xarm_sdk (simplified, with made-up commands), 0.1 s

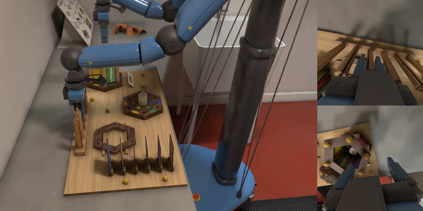R 522 -254 215, 0 0 -100, 0 -100 0, 94. L 606 201 97, 0 0 -100, 1 -100 0, 28. Base. Camera 457 1041 726, -13 -81 -58, -99 13 4
right.set_servo_cartesian([522.1, -254.3, 215.4, 180.0, 0.0, 0.0])
right.set_gripper_position(850)
left.set_servo_cartesian([605.8, 201.5, 96.7, -180.0, 0.1, 0.4])
left.set_gripper_position(253)
base.move(0.0, 0.0, 0.0)

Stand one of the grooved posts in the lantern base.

right.set_servo_cartesian([522.1, -254.2, 215.2, 180.0, 0.0, 0.0])
left.set_servo_cartesian([605.6, 201.5, 96.7, -180.0, 0.1, 0.4])
left.set_gripper_position(0)
base.move(0.0, 0.1, 0.0)
